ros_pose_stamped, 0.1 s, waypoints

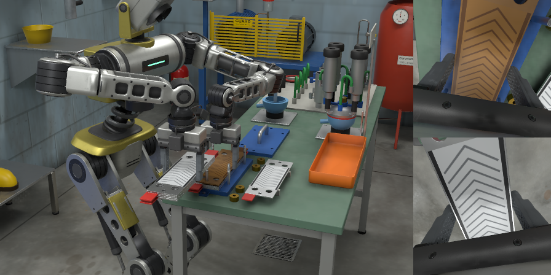R 419 -251 117, -1 0 -100, 96 28 -1, 80. L 340 19 28, 0 0 -100, 96 28 0, 79. Base. Camera 1244 -1231 708, -57 74 -36, 80 61 0
right_pose: {position: {x: 0.4189, y: -0.2507, z: 0.1167}, orientation: {x: -0.601, y: -0.799, z: 0.003, w: 0.003}}
right_gripper: {position: 0.0797}
left_pose: {position: {x: 0.3401, y: 0.0195, z: 0.0285}, orientation: {x: -0.599, y: -0.801, z: 0.000, w: 0.001}}
left_gripper: {position: 0.0792}
base: {forward: 0.0000, left: 0.0000, turn_left: 0.000}

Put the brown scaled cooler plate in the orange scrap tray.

right_pose: {position: {x: 0.4186, y: -0.2506, z: 0.1186}, orientation: {x: -0.601, y: -0.799, z: 0.002, w: 0.002}}
right_gripper: {position: 0.0695}
left_pose: {position: {x: 0.3416, y: 0.0203, z: 0.0736}, orientation: {x: -0.600, y: -0.800, z: 0.000, w: 0.001}}
left_gripper: {position: 0.0691}
base: {forward: 0.0001, left: 0.0000, turn_left: 0.000}
